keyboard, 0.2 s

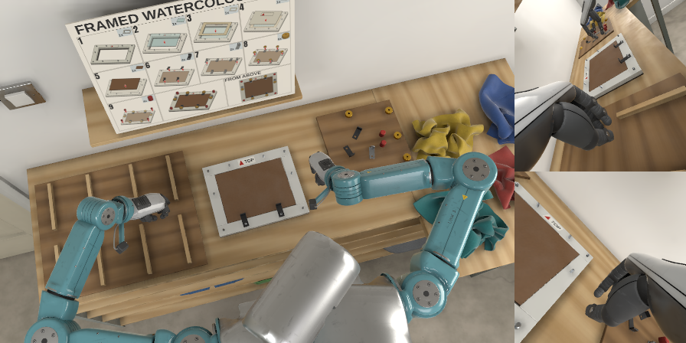R 163 1278 476, -1 100 4, -32 -4 94, 6, tips 15 32 124, 15 62 125, 6 44 74. L -269 1250 351, 0 100 0, -81 0 -58, 6, tips 15 -37 125, 24 -57 125, 6 -57 126. Base. Camera 2159, 0 93 36, 100 0 0

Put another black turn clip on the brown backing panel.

R> d44 w31 k1 q4 l1 L> x1
